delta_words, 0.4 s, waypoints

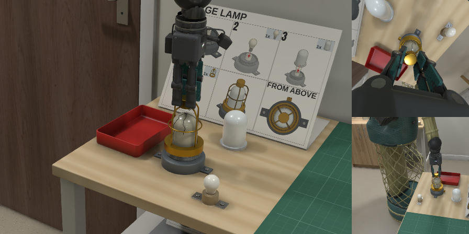R 46 508 1147, 0 100 1, -29 1 -96, 29. Camera 678, 2 44 90, 100 -5 0

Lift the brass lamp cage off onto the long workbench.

R right 6 up 92 near 2 cw 25 close 6
